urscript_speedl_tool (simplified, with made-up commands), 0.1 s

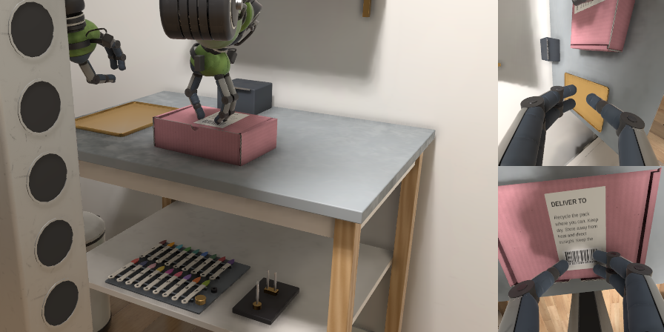R -76 321 1229, 2 100 3, 86 0 -52, 35, tips 0 -27 146, 12 26 147, -12 25 147. L -293 238 1269, 40 65 65, -33 76 -55, 14, tips 0 16 145, 12 -15 147, -12 -15 147. Base. Camera 1170, 1 34 94, 100 -2 0

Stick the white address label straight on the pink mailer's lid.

right: speedl(in_tool([0.000, 0.010, 0.010, 0.00, 0.00, 0.00]), a=5)
right: rq_move(183)
right: set_thumb([0.000, 0.000, 0.000])
right: set_index([0.000, 0.000, 0.000])
right: set_middle([0.000, 0.000, 0.000])
left: speedl(in_tool([-0.003, 0.004, -0.007, 0.00, 0.00, 0.00]), a=5)
left: rq_move(226)
left: set_thumb([0.000, 0.000, 0.000])
left: set_index([0.000, 0.000, 0.000])
left: set_middle([0.000, 0.000, 0.000])
set_base([0.000, 0.000, 0.00])
